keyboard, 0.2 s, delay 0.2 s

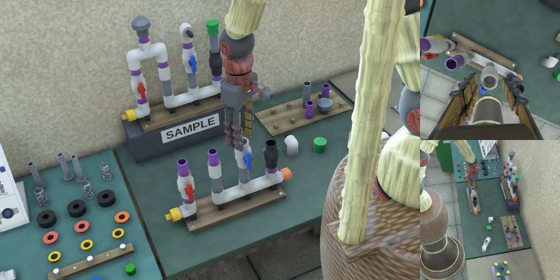R 11 840 991, 0 100 -1, 63 1 78, 49. Base. Camera 1087, -6 65 76, 100 9 0

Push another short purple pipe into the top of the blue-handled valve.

> d23 r2 w36 q2 x10
